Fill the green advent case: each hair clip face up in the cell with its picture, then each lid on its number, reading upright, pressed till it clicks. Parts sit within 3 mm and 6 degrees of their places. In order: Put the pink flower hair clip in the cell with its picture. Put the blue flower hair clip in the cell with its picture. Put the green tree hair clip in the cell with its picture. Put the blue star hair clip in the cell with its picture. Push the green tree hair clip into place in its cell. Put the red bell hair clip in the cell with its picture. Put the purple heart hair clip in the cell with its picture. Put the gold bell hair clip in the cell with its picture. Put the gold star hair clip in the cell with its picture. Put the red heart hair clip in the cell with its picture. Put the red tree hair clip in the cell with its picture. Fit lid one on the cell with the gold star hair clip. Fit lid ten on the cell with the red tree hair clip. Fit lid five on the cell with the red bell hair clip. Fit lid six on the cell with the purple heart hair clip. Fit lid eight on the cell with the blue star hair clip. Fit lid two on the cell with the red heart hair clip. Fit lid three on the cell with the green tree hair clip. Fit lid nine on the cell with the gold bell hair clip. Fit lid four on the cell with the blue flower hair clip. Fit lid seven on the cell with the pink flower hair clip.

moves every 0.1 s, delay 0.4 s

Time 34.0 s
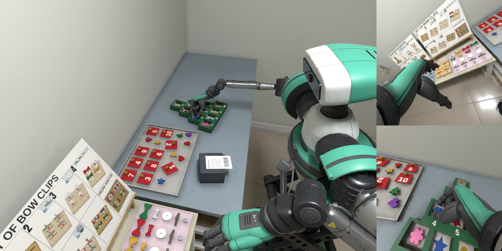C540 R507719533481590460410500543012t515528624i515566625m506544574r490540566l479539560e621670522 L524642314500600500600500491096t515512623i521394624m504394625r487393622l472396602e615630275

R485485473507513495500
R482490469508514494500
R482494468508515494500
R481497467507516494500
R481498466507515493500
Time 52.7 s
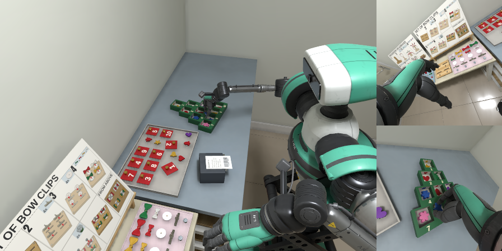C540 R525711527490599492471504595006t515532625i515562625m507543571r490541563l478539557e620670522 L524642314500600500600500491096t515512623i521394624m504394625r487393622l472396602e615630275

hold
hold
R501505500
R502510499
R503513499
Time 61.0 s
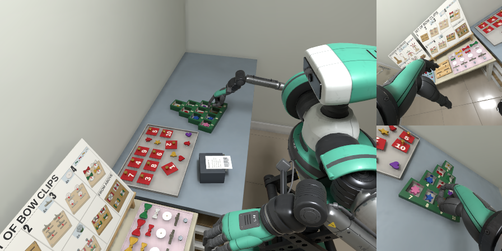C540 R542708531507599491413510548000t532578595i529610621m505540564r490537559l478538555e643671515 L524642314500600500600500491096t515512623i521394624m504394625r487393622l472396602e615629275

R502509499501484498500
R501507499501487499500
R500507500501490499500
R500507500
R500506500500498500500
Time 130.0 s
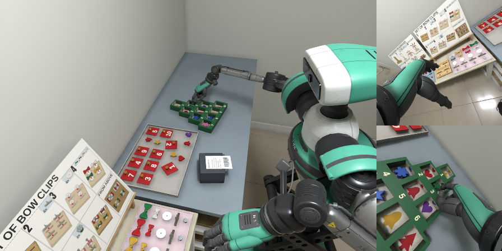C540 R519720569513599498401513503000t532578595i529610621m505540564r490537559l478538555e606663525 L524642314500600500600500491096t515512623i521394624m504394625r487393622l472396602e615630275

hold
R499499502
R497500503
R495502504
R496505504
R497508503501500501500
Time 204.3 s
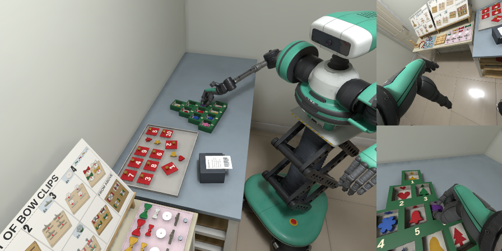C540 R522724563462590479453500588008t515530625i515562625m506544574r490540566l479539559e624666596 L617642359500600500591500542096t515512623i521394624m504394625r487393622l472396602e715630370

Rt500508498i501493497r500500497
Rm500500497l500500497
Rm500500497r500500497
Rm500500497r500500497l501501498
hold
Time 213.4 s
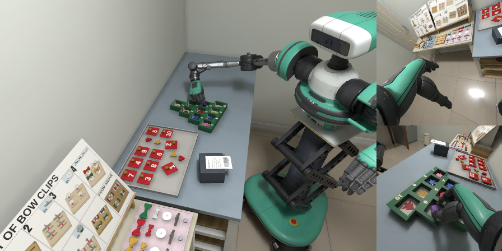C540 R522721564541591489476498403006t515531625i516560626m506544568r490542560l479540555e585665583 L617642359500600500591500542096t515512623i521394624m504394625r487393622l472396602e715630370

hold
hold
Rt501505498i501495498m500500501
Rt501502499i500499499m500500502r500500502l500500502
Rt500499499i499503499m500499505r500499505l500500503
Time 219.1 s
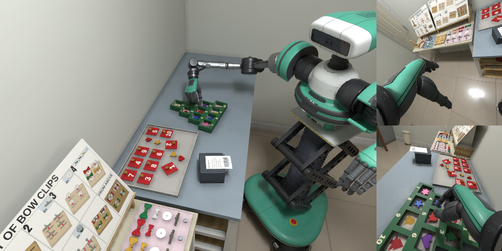C540 R513708543537591480452500412001t515535624i516557624m506543573r490540565l479539559e587671581 L617642359500600500591500542096t515512623i521394624m504394625r487393622l472396602e715630370

R481501452500519501500
R481500452500519501500
R481501452500519501500
R480501452500519501500
R480501452501519501500
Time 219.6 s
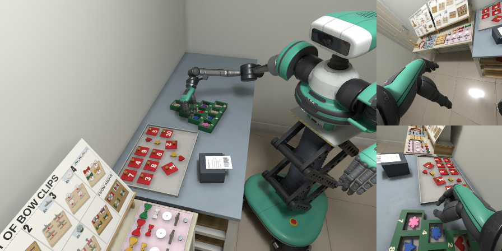C540 R503708518528591468426500433003t515533624i516560625m506543574r490540566l479539559e585678574 L617642359500600500591500542096t515512623i521394624m504394625r487393622l472396602e715629370

R481501451501519501500
R481503451500519501500
R481504452500518501500
R482507454501518501500
R484509457501517501500
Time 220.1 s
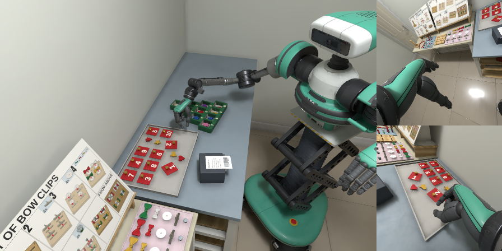C540 R492709493516591461408500461003t515533624i516561626m506543574r490540566l479539559e579682563 L617642359500600500591500542096t515512623i521394624m504394625r487393622l472396602e715629370

R488513466501515501500
R491515476501512501500
R495515488501507501500
R498511496500503501500
R500506500
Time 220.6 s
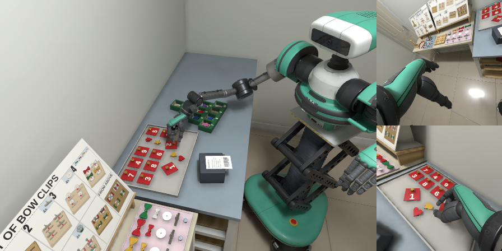C540 R482711469503591458400500492003t515533624i516561626m506543574r490540566l479539559e572685542 L617642359500600500591500542096t515512623i521394624m504394625r487393622l472396602e715629370

hold
hold
R500505501501501500500
R500510502
R500513503
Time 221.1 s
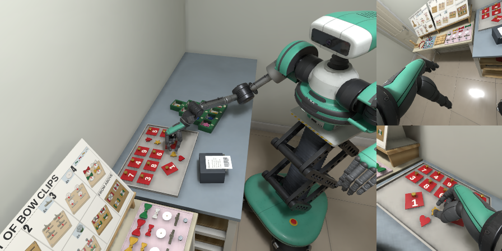C540 R480717462498591458400499503003t515533624i516561626m506543574r490540566l479539559e572687534 L617642359500600500591500542096t515512623i521394624m504394625r487393622l472396602e715629370

R500513502501500500500
R500510501
R500506500
R500503500
R500502500
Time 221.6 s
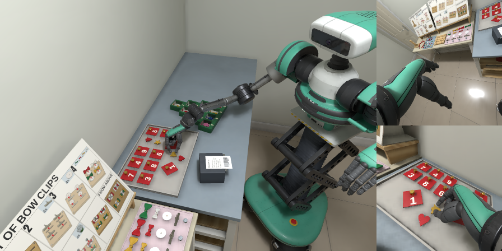C540 R479722463498591459400499504003t515533624i516561626m506543574r490540566l479539559e573687534 L617642359500600500591500542096t515512623i521394624m504394625r487393622l472396602e715629370

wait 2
Rt500502501i500499500
Rt500505500
hold
Rt500506500
Rt500506500
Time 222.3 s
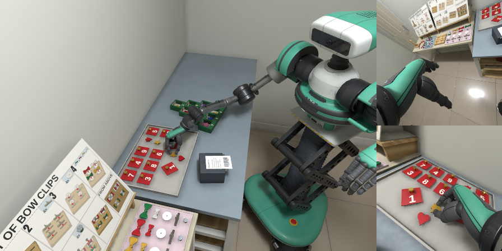C540 R479724463497592460400499504003t515533624i516561626m506543574r490540566l479539559e573688534 L617642359500600500591500542096t515512623i521394624m504394625r487393622l472396602e715629370

Rt500507499
Rt500506498i501495499
Rt500508497i501491498m500500497r500500498l500500498
Ri501492498r500500497
Rm500500497l501500497
Rm500500497r500500497
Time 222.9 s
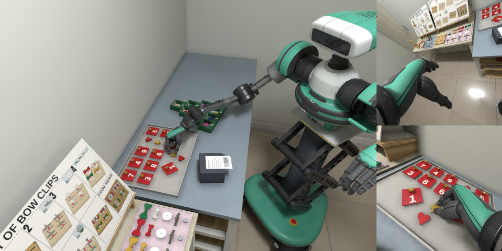C540 R480723463497591460400499504000t516538625i516560626m506543574r490540566l479539559e573688534 L617642359500600500591500542096t515512623i521394624m504394625r487393622l472396602e716629370

Rm500500497r500500497l501501498
hold
Rm500500497r499501498l500501498
hold
R500504500
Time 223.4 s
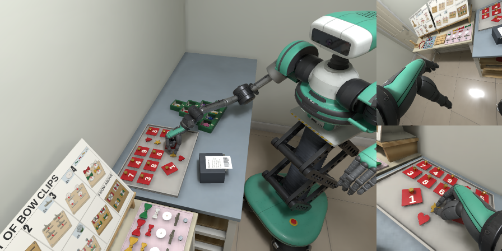C540 R479723463497591460400499504000t516539625i516557625m506543570r491540562l479539556e573688534 L617642359500600500591500542096t515512623i521394624m504394625r487393622l472396602e715629370

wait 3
R500503500
R500501500
R500500500
R500496500
R500492500
R500485500t500506499i501496499
R501480502500499500500
R506476511500495500500m500500501
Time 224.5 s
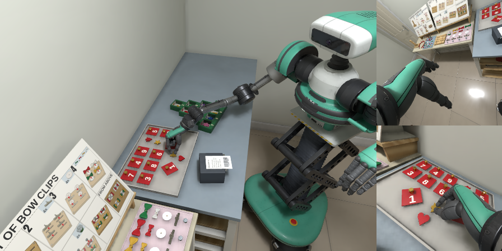C540 R479723463497592460400499504000t516539625i516557625m506544567r490541560l479541554e573688534 L617642359500600500591500542096t515512623i521394624m504394625r487393622l472396602e715630370

R513476522500489500500t500505498l500500501
R521481533500485500500
R526487541500483500500
R528493546500483499500
R529496547500482499500
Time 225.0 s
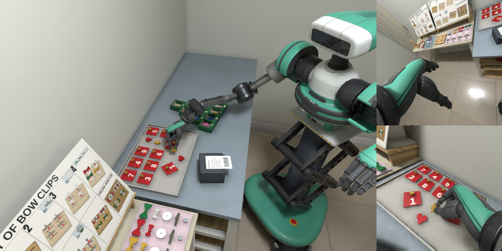C540 R481714466499592460400499499000t515540625i516557626m506544567r490541560l479541554e572687537 L617642359500600500591500542096t515512623i521394624m504394625r487393622l472396602e715629370

R530498546499482499500t500506498
R530499546499482499500i500494498m500500499l501500499
R530499546500482499500
R530499545500481500500r500501499
R530499545500481500500t501506498i501494498
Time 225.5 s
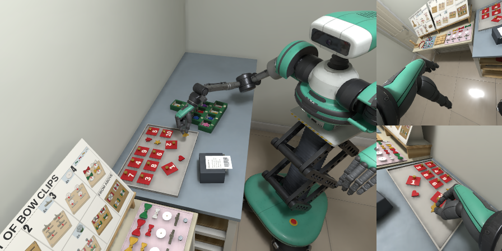C540 R496710488510592462405498470000t515540624i516557626m506544568r490541560l478541555e580685560 L617642359500600500591500542096t515512623i521394624m504394625r487393622l472396602e715629370

R530500546500482499500
R530500546500482499500
R530500545500482499500
R531501545500482499500
R531502545500482499500
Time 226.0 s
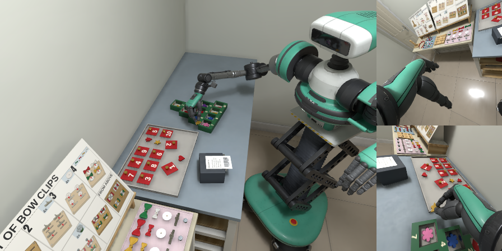C540 R512709511521592467419498441000t515540624i516557626m506544567r490542559l479541554e592678580 L617642359500600500591500542096t515512623i521394624m504394625r487393622l472396602e716629370

R530503544500482499500
R527504541500483499500
R523507534500486499500
R517510525500489499500
R510511514
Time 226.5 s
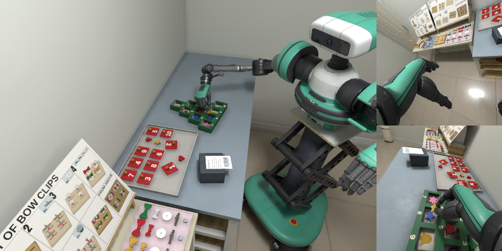C540 R528710535530592476441498419000t515540624i516557626m506544567r490542559l479541554e605675587 L617642359500600500591500542096t515512623i521394624m504394625r487393622l472396602e716629370

R503510506t501505498i501495498
R500507502501499500500t501505499i501496499
R500503500r500500501
Rm500500501
Rl500499501
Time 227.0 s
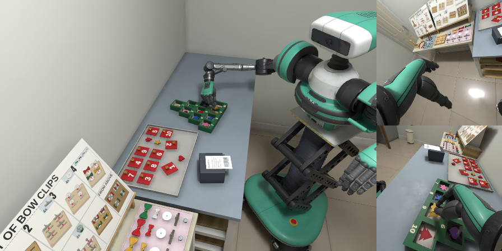C540 R536714548534592481457498410000t515540624i516557626m506544567r490542559l479541554e610675589 L617642359500600500591500542096t515512623i521394624m504394625r487393622l472396602e716629370

hold
R500504500500500499500
R500508500
R500511499
R500512499
R501512500500500499500
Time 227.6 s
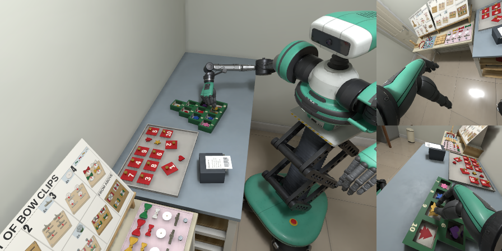C540 R536716548534592482457498410000t515540625i516557626m506544568r490542560l478540555e610675589 L617642359500600500591500542096t515512623i521394624m504394625r487393622l472396602e715629370

R501510500
R500507500
R500505500
hold
R500501500
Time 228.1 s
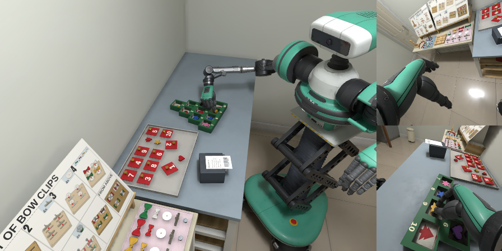C540 R537721548536592482457499410000t515540625i516557626m506544568r490542560l478540555e609677588 L617642359500600500591500542096t515512623i521394624m504394625r487393622l472396602e715629370

hold
hold
hold
Rt500501499i500497499m500500502r500499501l501500501
Rt500496499i500501499m500499503r500498503l501499502
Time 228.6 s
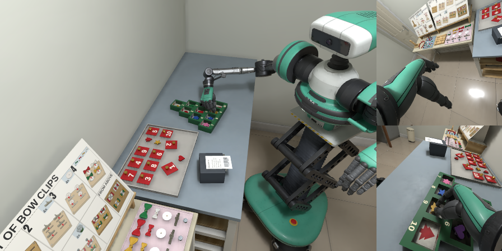C540 R537723548536592482457499410000t515540625i516557626m506544568r490542560l478540555e609677587 L617642359500600500591500542096t515512623i521394624m504394625r487393622l472396602e715629370

Rt500493500i499503500m500499504r500498504l500499504
Rt500493500i499504500m500499503
Rt500496500m500500502r500500502l500500502
R500499500m500501502r500500502
R500497500r500501501l501500501
R500494500r500501501
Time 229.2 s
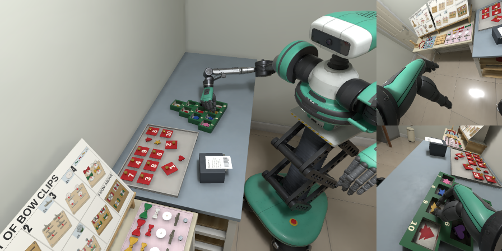C540 R537723548536592482457499410000t515536624i516559625m506543572r490540564l479539558e609677587 L617642359500600500591500542096t515512623i521394624m504394625r487393622l472396602e715629370

R500491500
R500489500
R500492500
hold
hold
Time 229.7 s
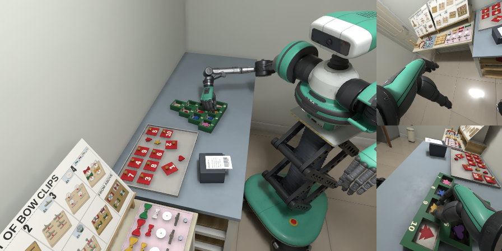C540 R536722548536592482457499410004t515533624i515561625m506544574r490540566l479539560e609677588 L617642359500600500591500542096t515512623i521394624m504394625r487393622l472396602e715629370

hold
R500497500
R500492500
R500485500
R500479500
R500477500
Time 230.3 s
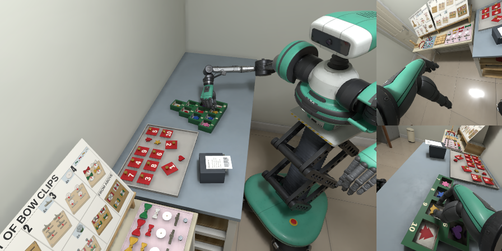C540 R536719548536592482457499410004t515533624i515561625m506544574r490540566l479539560e609676588 L617642359500600500591500542096t515512623i521394624m504394625r487393622l472396602e715629370

R500478500499500500500
R500484500
R500490500
R500495500
hold
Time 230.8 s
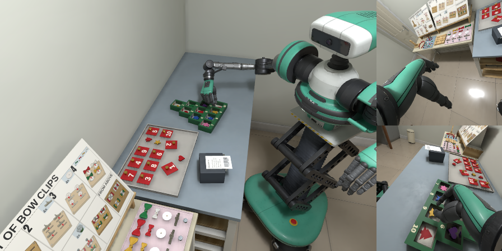C540 R537710548536592482457499410004t515533624i515561625m506544574r490540566l479539560e609675589 L617642359500600500591500542096t515512623i521394624m504394625r487393622l472396602e715629370

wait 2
R500497500
R500493500
R500489500
R500486500e499494504
R500487500
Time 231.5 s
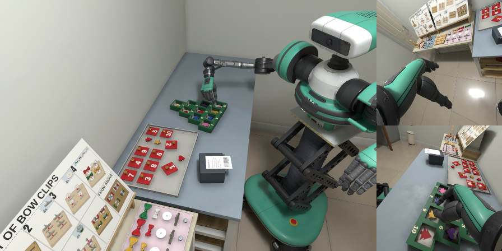C540 R537707548536592482457499410004t515533624i515561625m506544574r490540566l479539560e609674589 L617642359500600500591500542096t515512623i521394624m504394625r487393622l472396602e715629370

R500491500
hold
hold
hold
R500499500 L500501500
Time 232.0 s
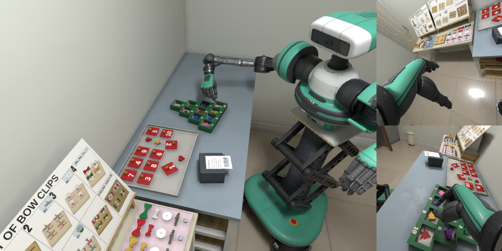C540 R537701548536592482457499410004t515533624i515561625m506544574r490540566l479539560e608672590 L617642359500600500591500542096t515512623i521394624m504394625r487393622l472396602e715630370

R500498500e500504500 L500506500e504494505
Re499509500 L499511499e506493508
Re498514500 L499515500e505498509
Re497515500 L499516500500500500500e504503509
R500499500500500500500e496515500 L500516500e504504510
R500499500e496514500 L501513500e503504510
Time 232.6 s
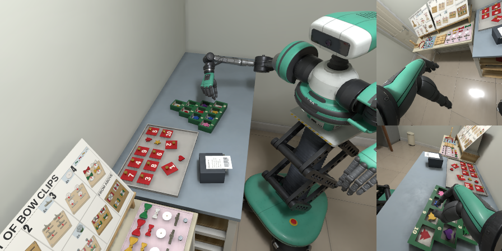C540 R536700548536592482457499410004t515533624i515561625m506544574r490540566l479539560e608672591 L617643359500600500591500542096t515512623i521394624m504394625r487393622l472396602e716629371

R500500500e497511500 L502509500e503502509
Le503498507
L501500501
hold
hold
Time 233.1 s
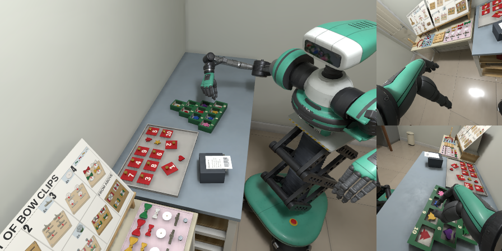C540 R537700548535592482457499410004t515533624i515561625m506544574r490540566l479539560e606680590 L616651359501600500591499542096t515512623i521394624m504394625r487393622l472396602e718629376

hold
hold
Re499506496
Re496516490
Re493523484
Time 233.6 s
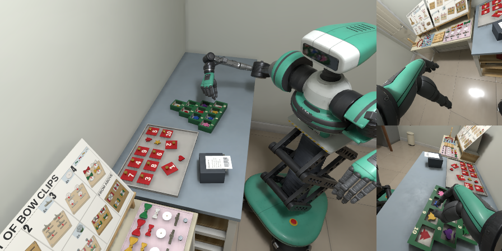C540 R537700548536592482457499410004t515533624i515561625m506544574r490540566l479539560e606681590 L617652359500600500591500542096t515512623i521394624m504394625r487393622l472396602e719629378

Re492525481
R500500499e491523480
Re490522479
Re491517482
hold
